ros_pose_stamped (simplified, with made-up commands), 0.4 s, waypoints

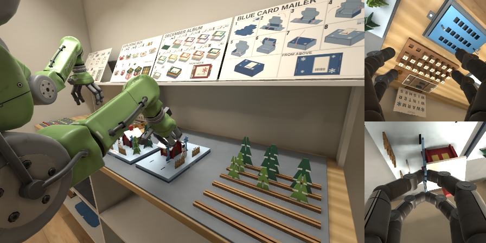R 457 -46 113, 60 20 -77, -4 97 22, 0, tips 19 -5 145, 18 6 146, -18 4 145, -18 -5 145. L 412 465 235, 16 13 -98, -53 85 2, 85, tips 18 50 147, 18 -51 146, -18 -51 146, -18 51 146. Base. Camera 36 -446 348, 75 61 -27, 62 -78 -5
right_pose: {position: {x: 0.4573, y: -0.0462, z: 0.1128}, orientation: {x: 0.018, y: 0.942, z: 0.111, w: 0.317}}
right_gripper: {position: 0.0000}
right_thumb: {thumb_x: 0.0188, thumb_y: -0.0054, thumb_z: 0.1447}
right_index: {index_x: 0.0184, index_y: 0.0064, index_z: 0.1456}
right_middle: {middle_x: -0.0184, middle_y: 0.0044, middle_z: 0.1447}
right_ring: {ring_x: -0.0184, ring_y: -0.0046, ring_z: 0.1449}
left_pose: {position: {x: 0.4119, y: 0.4654, z: 0.2352}, orientation: {x: -0.273, y: 0.956, z: 0.040, w: 0.098}}
left_gripper: {position: 0.0850}
left_thumb: {thumb_x: 0.0182, thumb_y: 0.0503, thumb_z: 0.1468}
left_index: {index_x: 0.0184, index_y: -0.0508, index_z: 0.1464}
left_middle: {middle_x: -0.0184, middle_y: -0.0508, middle_z: 0.1464}
left_ring: {ring_x: -0.0184, ring_y: 0.0507, ring_z: 0.1464}
base: {forward: 0.0000, left: 0.0000, turn_left: 0.000}

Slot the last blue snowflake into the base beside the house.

right_pose: {position: {x: 0.4559, y: -0.0460, z: 0.1095}, orientation: {x: 0.002, y: 0.941, z: 0.099, w: 0.324}}
right_thumb: {thumb_x: 0.0182, thumb_y: 0.0225, thumb_z: 0.1261}
right_index: {index_x: 0.0174, index_y: -0.0364, index_z: 0.1098}
right_middle: {middle_x: -0.0184, middle_y: -0.0352, middle_z: 0.1121}
right_ring: {ring_x: -0.0184, ring_y: 0.0352, ring_z: 0.1122}
left_pose: {position: {x: 0.4120, y: 0.4655, z: 0.2350}, orientation: {x: -0.273, y: 0.956, z: 0.040, w: 0.098}}
left_gripper: {position: 0.0845}
left_thumb: {thumb_x: 0.0180, thumb_y: 0.0495, thumb_z: 0.1465}
left_index: {index_x: 0.0184, index_y: -0.0507, index_z: 0.1461}
left_middle: {middle_x: -0.0184, middle_y: -0.0507, middle_z: 0.1461}
left_ring: {ring_x: -0.0184, ring_y: 0.0507, ring_z: 0.1461}
